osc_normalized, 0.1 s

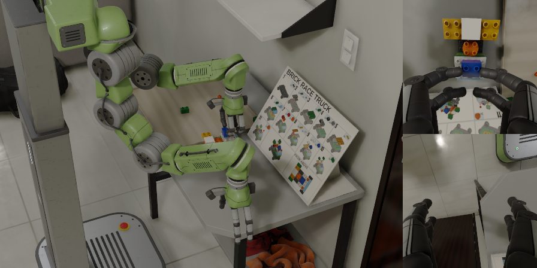R 311 -529 101, 0 0 -100, 14 99 0, 126, tips 18 -74 147, 18 74 147, -18 74 147, -18 -74 147. L 488 -144 113, -1 0 -100, 16 99 0, 25, tips 18 22 131, 18 -19 131, -18 -13 129, -18 13 129. Base. Camera -323 -1700 1439, 32 72 -61, 91 -41 0

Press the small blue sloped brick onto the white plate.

[0.000, 0.000, 0.000, 0.000, 0.000, 0.000, -1.00, 0.000, 0.000, 0.000, 0.000, 0.000, 0.000, 0.000, 0.000, 0.000, 0.000, 0.000, 0.000, 0.003, 0.003, -0.008, 0.000, 0.000, 0.000, 0.84, 0.000, 0.000, 0.000, 0.000, 0.000, 0.000, 0.000, 0.000, 0.000, 0.000, 0.000, 0.000, 0.000, 0.000, 0.000]
